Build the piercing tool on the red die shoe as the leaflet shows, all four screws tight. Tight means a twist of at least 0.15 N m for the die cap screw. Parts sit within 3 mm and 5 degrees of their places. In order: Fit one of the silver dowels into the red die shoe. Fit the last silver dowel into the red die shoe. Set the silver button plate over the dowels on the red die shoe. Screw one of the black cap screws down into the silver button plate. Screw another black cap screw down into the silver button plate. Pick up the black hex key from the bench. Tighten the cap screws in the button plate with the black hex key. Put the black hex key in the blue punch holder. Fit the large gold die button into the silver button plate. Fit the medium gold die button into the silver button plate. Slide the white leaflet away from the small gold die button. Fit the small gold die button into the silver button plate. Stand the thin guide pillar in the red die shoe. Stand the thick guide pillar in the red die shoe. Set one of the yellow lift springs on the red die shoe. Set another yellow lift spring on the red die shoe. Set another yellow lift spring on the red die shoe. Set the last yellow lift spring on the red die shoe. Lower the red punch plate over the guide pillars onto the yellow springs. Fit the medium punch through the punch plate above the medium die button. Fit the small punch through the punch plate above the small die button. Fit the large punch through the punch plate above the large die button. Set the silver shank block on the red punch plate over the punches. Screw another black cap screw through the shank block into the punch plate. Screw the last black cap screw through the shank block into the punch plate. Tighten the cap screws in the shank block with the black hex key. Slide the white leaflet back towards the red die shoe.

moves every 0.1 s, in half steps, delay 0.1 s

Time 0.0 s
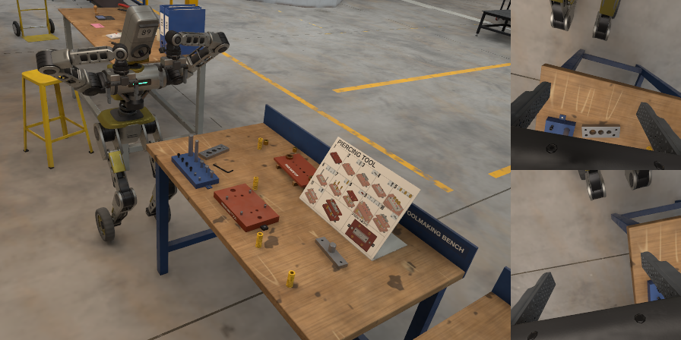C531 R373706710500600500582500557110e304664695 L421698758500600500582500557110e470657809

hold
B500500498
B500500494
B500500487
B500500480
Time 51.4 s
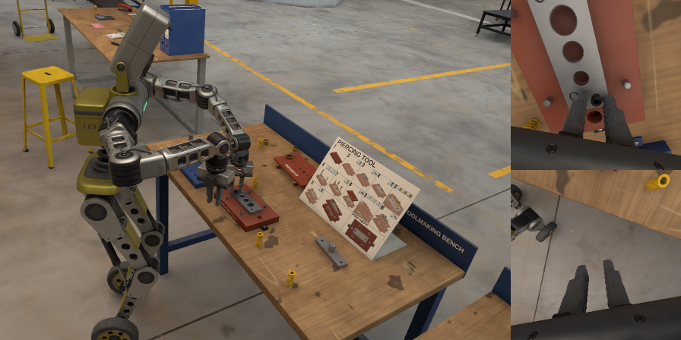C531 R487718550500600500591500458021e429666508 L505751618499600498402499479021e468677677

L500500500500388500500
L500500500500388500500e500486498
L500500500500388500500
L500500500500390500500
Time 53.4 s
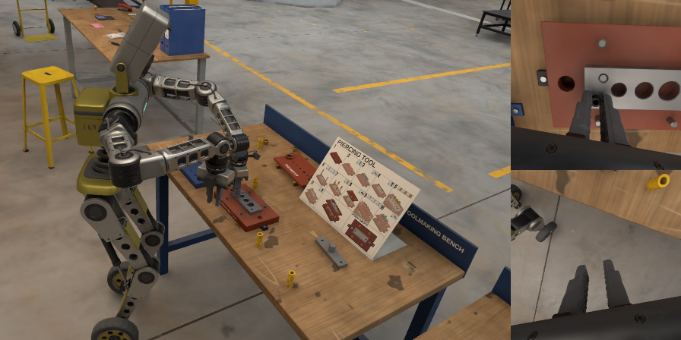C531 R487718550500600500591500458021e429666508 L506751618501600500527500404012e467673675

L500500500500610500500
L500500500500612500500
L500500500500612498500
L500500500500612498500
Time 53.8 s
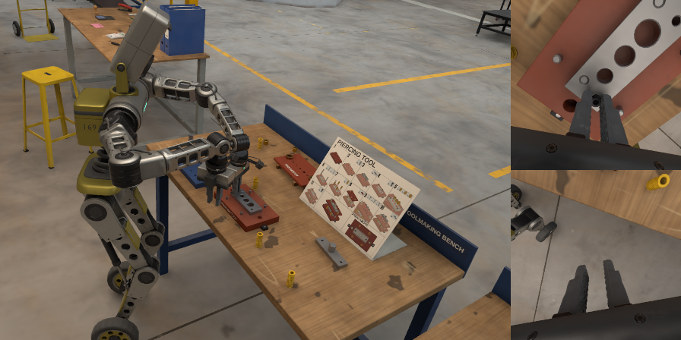C531 R487718550500600500591500458021e429666508 L505751618501600499445499416012e468675677

L500500500500612500500
L500500500500612500500
L500500500500612500500
L502500500500612500500
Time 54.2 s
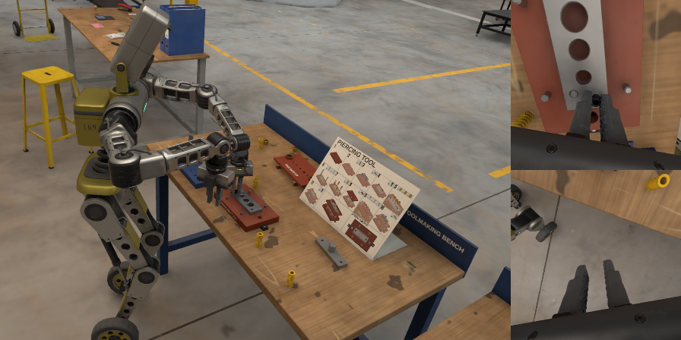C531 R487718550500600500591500458021e429666508 L505751618500600498401500487012e468677678

L502500500500612498500
L502500500500610498500
L502500502500610500500
L502500502500612500500
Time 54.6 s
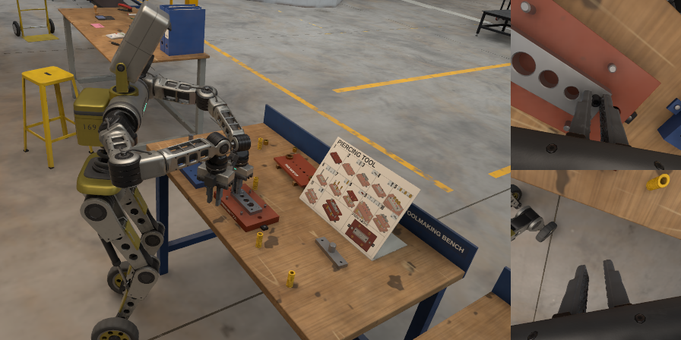C531 R487718550500600500591500458021e429666508 L505751618498600499425500566012e468679677

L502500502500612498500
L502500500500612498500
L502500500500612498500
L502500500500608498500
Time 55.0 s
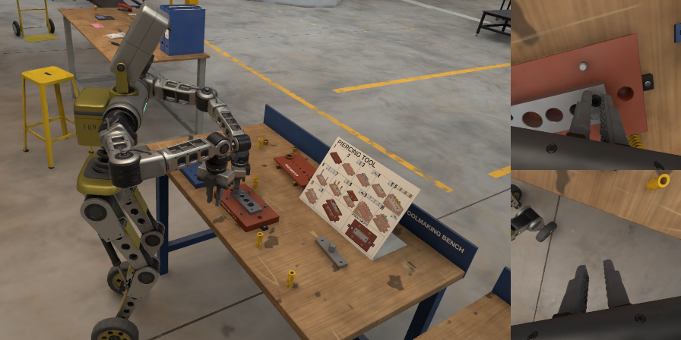C531 R487718550500600500591500458021e429666508 L505751618498600500501500600012e467680677

L502500500500590500500
L502500500500568500500
L502500500500538498500
hold
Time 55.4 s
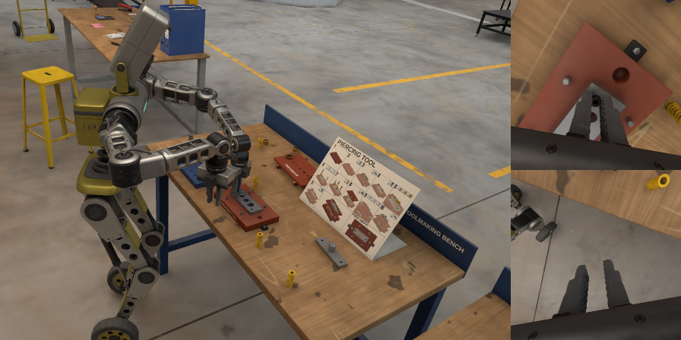C531 R487718550500600500591500458021e429666508 L505751618499600501558500582012e467680676

hold
L502500500500474500510
L502500500500444500509
L500500500500416500500e500490500
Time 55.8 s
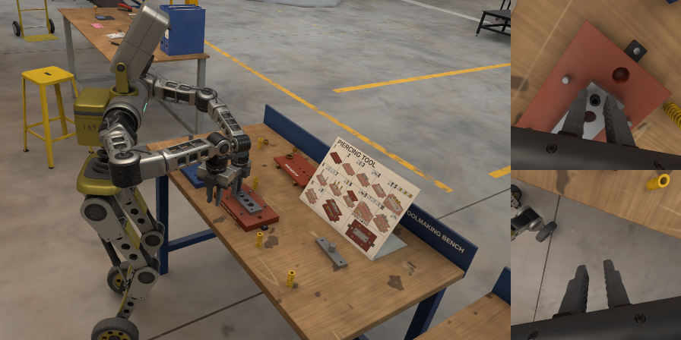C531 R487718550500600500591500458021e429666508 L506751618499600501548500588022e467680677

L498500498500398500500
L498500498500390500500
L500500500500388500500
L500500500500388500500
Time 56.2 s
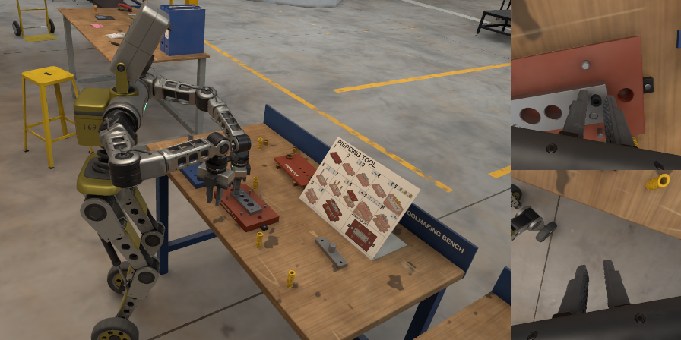C531 R487718550500600500591500458021e429666508 L505751618498600500473500596021e467679676

L500500500500388500500
L500500500500390500500
L500500500500390500500
L500500500498388500500
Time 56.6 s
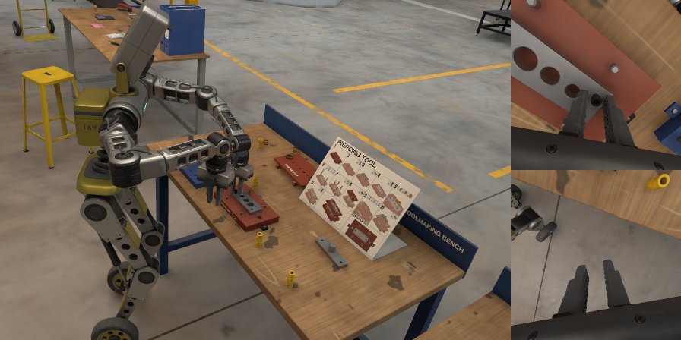C531 R487718550500600500591500458021e429666508 L505751618499600499410500543021e468678677

L500500500498388500500
L502500500500388500500
L500500500500388500500e501486496
L500500498500388500500
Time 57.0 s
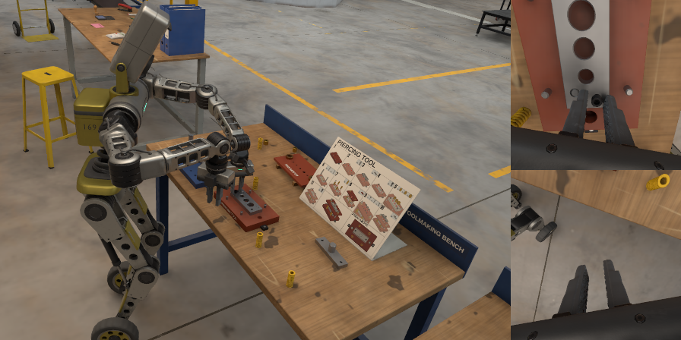C531 R487718550500600500591500458021e429666508 L506751618500600498409500460021e468677678

L500500500500388502500
L502500500500388500500
L500500500500388500500
L498500500500390500500
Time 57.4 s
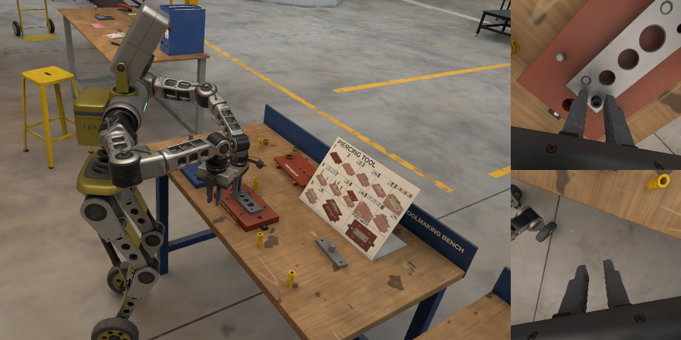C531 R487718550500600500591500458021e429666508 L506751618501600499471500404021e468675676

L500500500500390500500
L500500500500388500500
L500500500500388500500
L500500500500388500500
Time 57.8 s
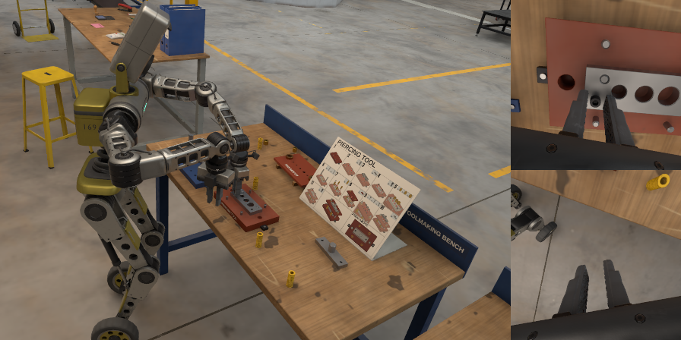C531 R487718550500600500591500458021e429666508 L506751618502600501553500415021e467673675

L500500502500392500500
L500500502500410500500
L500500500500438500479
L500500500500490500500
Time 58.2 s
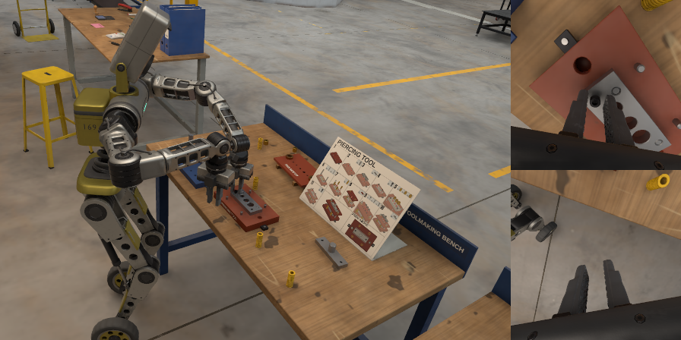C531 R487718550500600500591500458021e429666508 L506751618501600501596500472021e467672674

L500500500500540500500
L502500500500580500500e499498504
L502500500500602500500
L502500500500610500500
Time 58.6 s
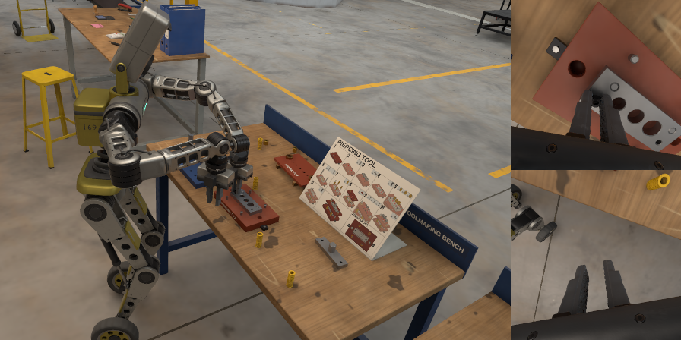C531 R487718550500600500591500458021e429666508 L505751618501600501579500439012e467672674

L502500500500612500500
L502500500500612500500
L500500500500612500500
L500500500500612498500
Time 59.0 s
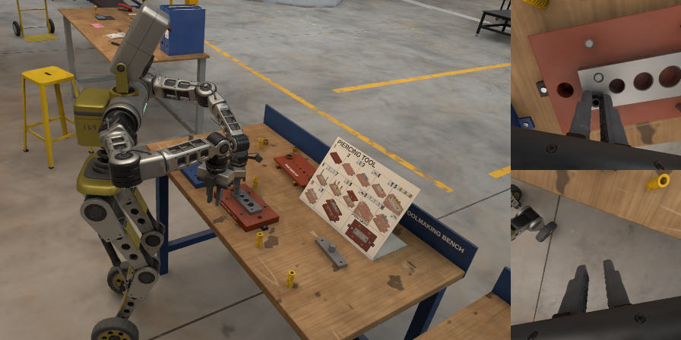C531 R487718550500600500591500458021e429666508 L506751618501600500506500400012e467674676

L500500500500610500500
L500500500500610500500
L500500500500612500500
L500500500500612500500
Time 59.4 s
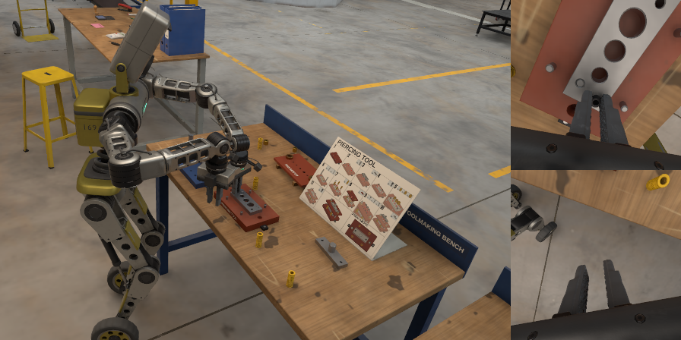C531 R487718550500600500591500458021e429666508 L505751618501600498429500430012e468676677

L500500500500612500500
L500500500500612500500
L500500500500612498500
L502500502500612498500
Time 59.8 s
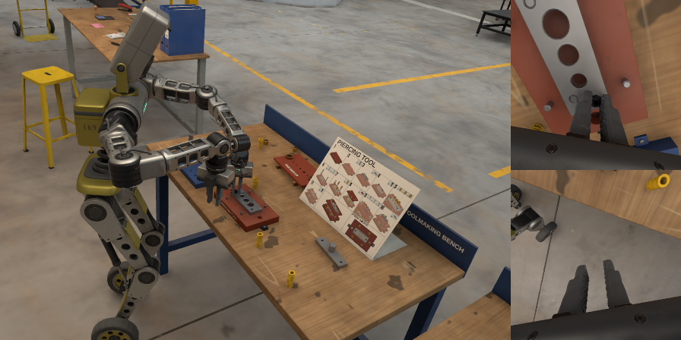C531 R487718550500600500591500458021e429666508 L505751618499600498400499508012e468678677

L502500502500612500500
L502500502500612500500
L502500502500612500500
L502500500500610498500
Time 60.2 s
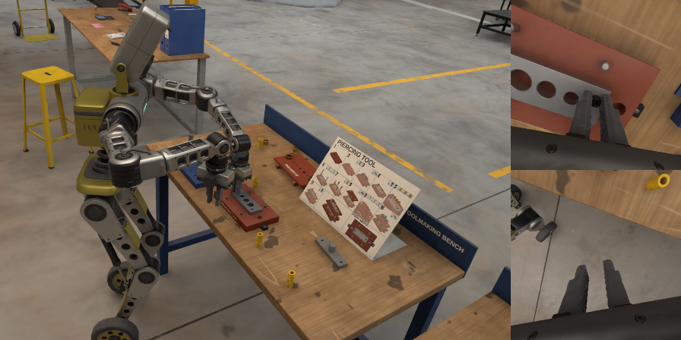C531 R487718550500600500591500458021e429666508 L505751618498600499441500581012e468679677

L502500500500610498500
L502500500500612500500
L502500500500608500500
L502500500500590498500
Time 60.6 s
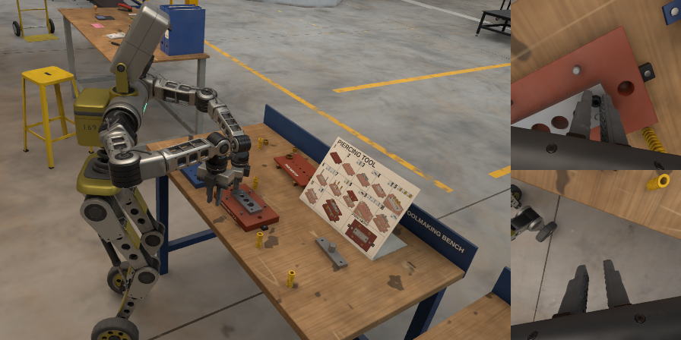C531 R487718550500600500591500458021e429666508 L505751618498600500522500598012e467680677

L502500500500568498500
L502500500500538500500
hold
hold
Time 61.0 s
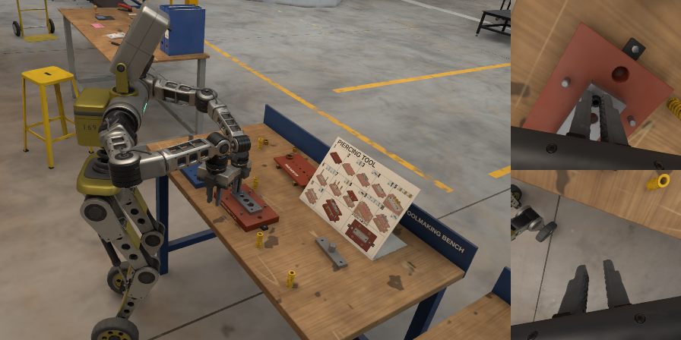C531 R487718550500600500591500458021e429666508 L505751618498600501560500580012e467681676

L502500500500474498510e500490500
L502500500500444498500
L500500500500416500500
L498500498500398500500
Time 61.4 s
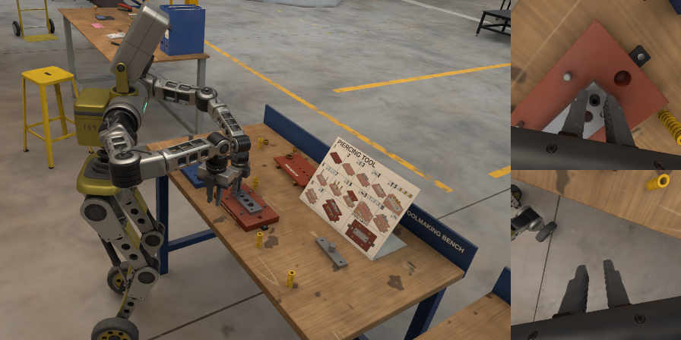C531 R487718550500600500591500458021e429666508 L506752618499600501534499594022e467680676

L500500498498390500500
L500500498498388500500
L500500500500388502500
L500500500500388502500
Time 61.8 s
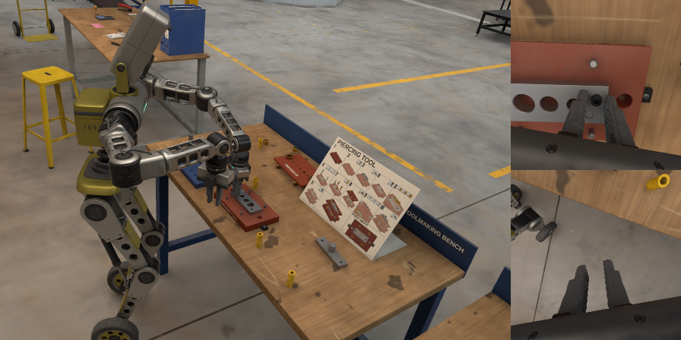C531 R487718550500600500591500458021e429666508 L506751618499600499453500588022e467679677

L500500500500388500500
L500500500500388500500
L500500500500388500500
L500500500500388500500
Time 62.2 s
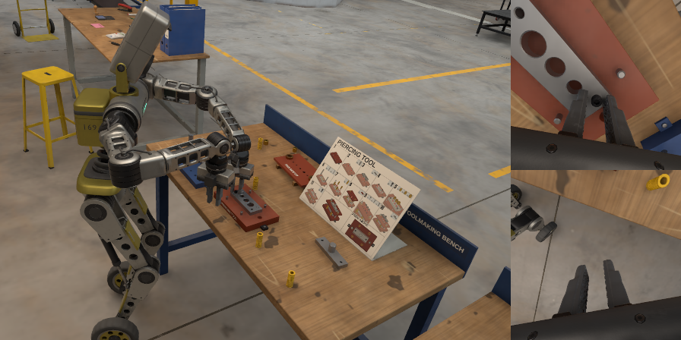C531 R487718550500600500591500458021e429666508 L506751618499600499402500522022e468679677

L500500500500390500500e500486498
L500500500500390500500
L500498500500388500500
L500500500500388500500
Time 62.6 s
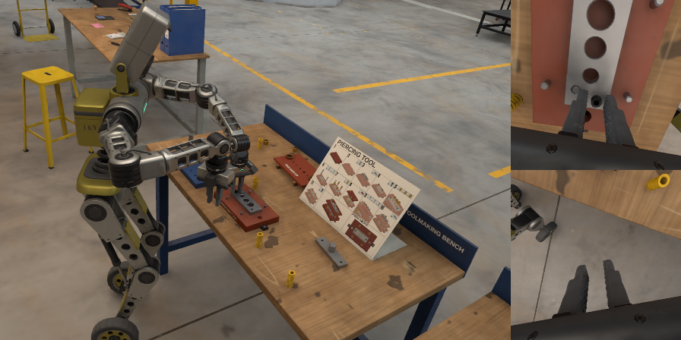C531 R487718550500600500591500458021e429666508 L506751618501600499419500441022e468676677

L500500500498388500500
L500500500500388500500
L502500500500388500500
L500500500500388500500
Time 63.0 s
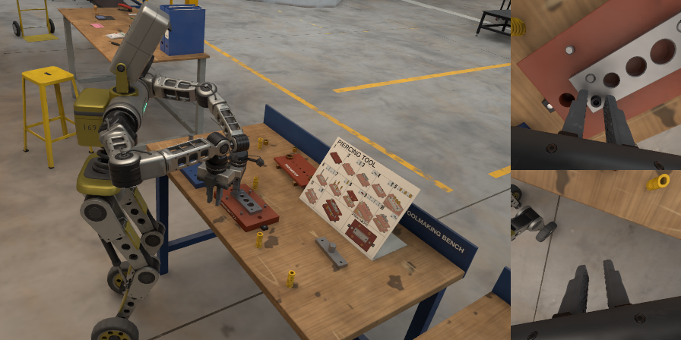C531 R487718550500600500591500458021e429666508 L506751618502600500492500400022e468675676

L500500500500388500500
L500500500500388500500
L500500500500388500500
L500500502500392500500
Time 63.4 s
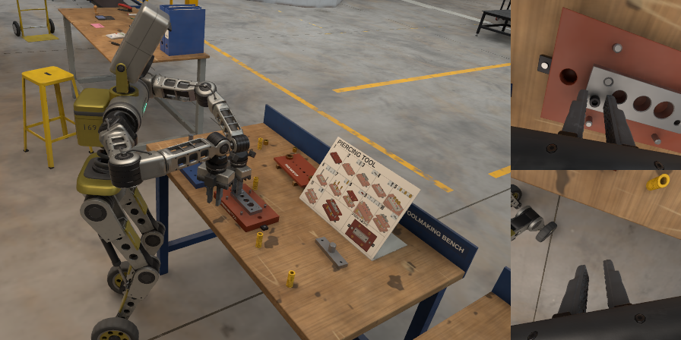C531 R487718550500600500591500458021e429666508 L506751618502600501570499429022e467673675

L500500502500410500500
L500500500498438500478
L500500500500490500500
L502500498500540500500
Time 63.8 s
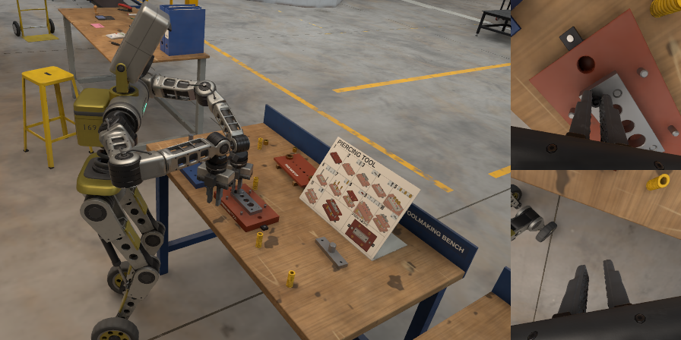C531 R487718550500600500591500458021e429666508 L505751618501600501597499477012e467672674

L502500498500580500500
L502500498500604500500
L502500498500612500500
L500500500500612500500
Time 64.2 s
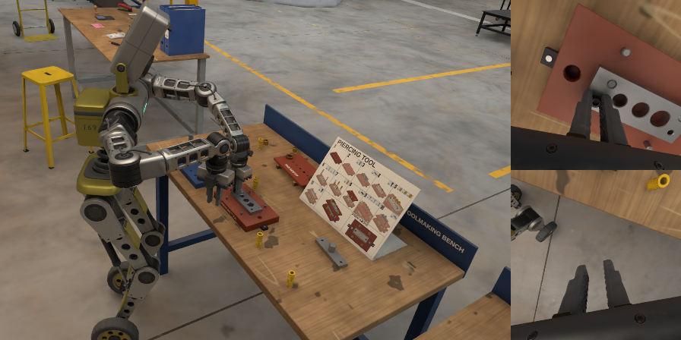C531 R487718550500600500591500458021e429666508 L506751618501600501565500424012e467673675

L500500500498612500500e503502507
L500500500500612500500
L500500500500612498500
L500500500500612500500
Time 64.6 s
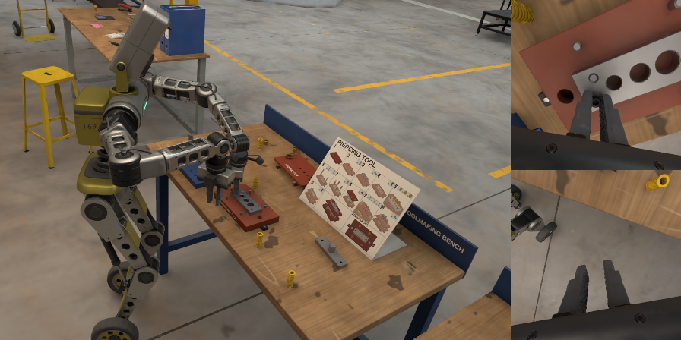C531 R487718550500600500591500458021e429665508 L506752618501600500485500401012e467674676

L500500500500612500500
L500500500500612500500
L500500500500612500500
L500500500500612500500
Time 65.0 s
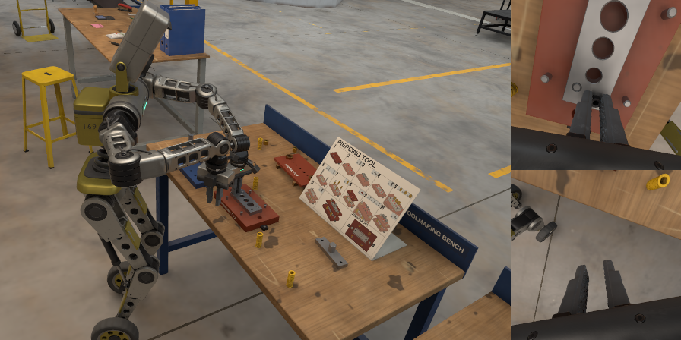C531 R487718550500600500591500458021e429666508 L505752618500600498415500447012e468676677

L500500502500612500500
L502500502500610500500
L502500502500610500500
L502500502500612498500
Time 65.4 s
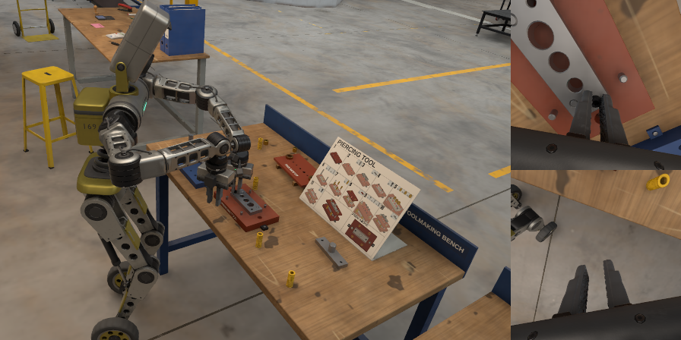C531 R487718550500600500591500458021e429666508 L505752618499600498404499528012e468678677

L502500502500612498500
L502500502500612500500
L502500502500612500500
L502500500500612498500
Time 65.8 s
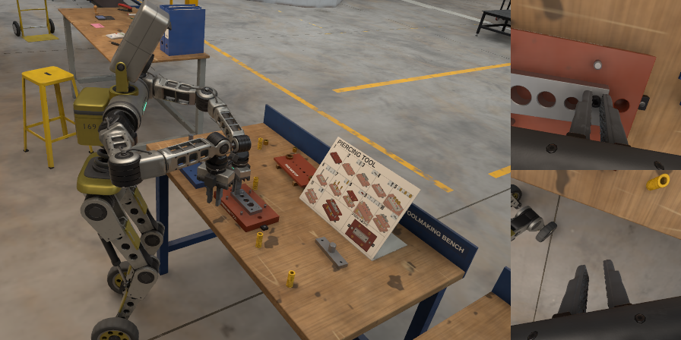C531 R487718550500600500591500458021e429666508 L505752618498600499459500591012e467680677

L502500500500610498500
L504500501500608498500
L504500501500590498500
L502500500500566498500
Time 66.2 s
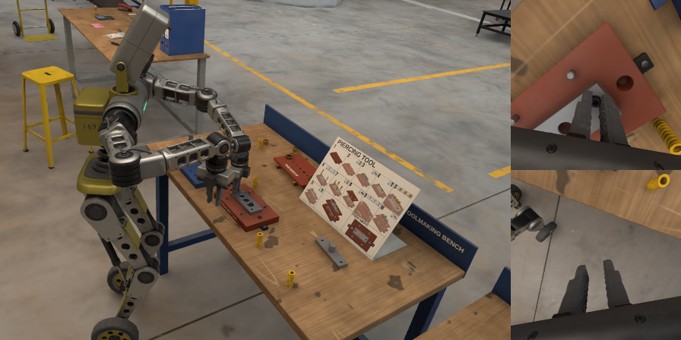C531 R487718550500600500591500458021e429666508 L505752618498600501539500592012e467680676

L502500500500538500500
hold
hold
hold
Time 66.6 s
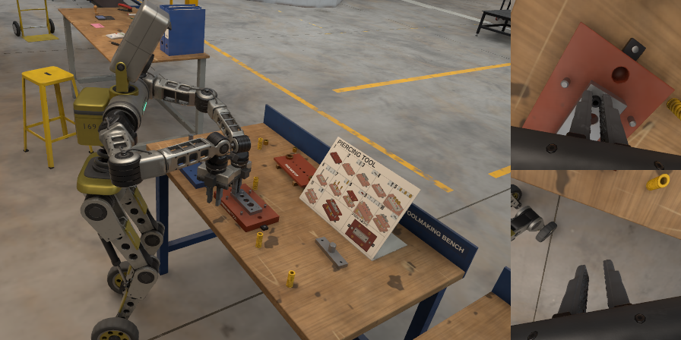C531 R487718550500600500591500458021e429666508 L505752618498600501560500580012e467681676

L502500500500474498510
L502500500500444498500
L500500498500416500500
L500500498500398500500
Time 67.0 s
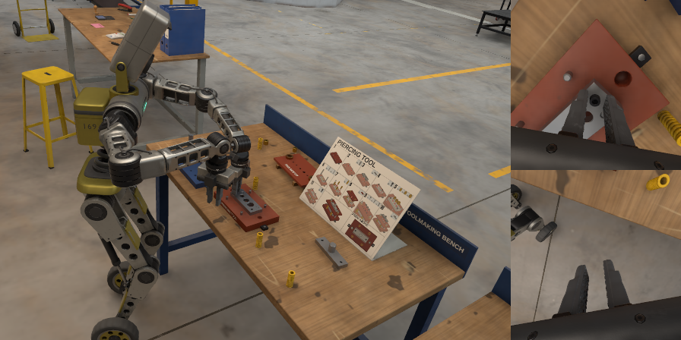C531 R487718550500600500591500458021e429666508 L506752618499600501534499594022e467680676

L500500500500390500500
L500500500498388500500e501488504
L498500500498388500500
L498500500500388502500
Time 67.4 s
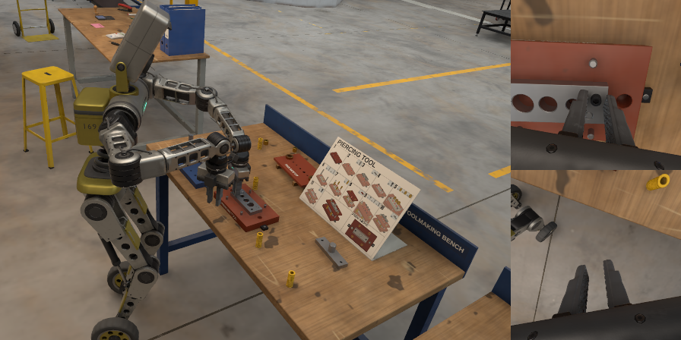C531 R487718550500600500591500458021e429666508 L506752618499600499453500588022e467679677

L500500500500388502500
L502500498500388500500
L500500498500390500500
L500500500500390500500
